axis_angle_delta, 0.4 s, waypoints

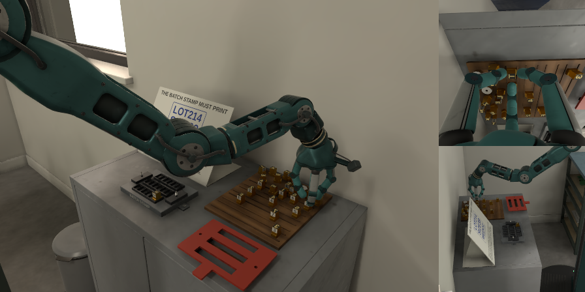R 655 -62 953, 0 0 -100, -96 28 0, 23, tips 0 -20 153, 17 10 153, -17 10 152. Base. Camera 89 -520 1426, 49 76 -43, 84 -54 0

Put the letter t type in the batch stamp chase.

position: 0.1 0.2 -0.6; gripper: 2.2; thumb: 0.0 0.0 0.0; index: 0.0 0.0 0.0; middle: 0.0 0.0 0.0
base: -0.1 0.0 0.0
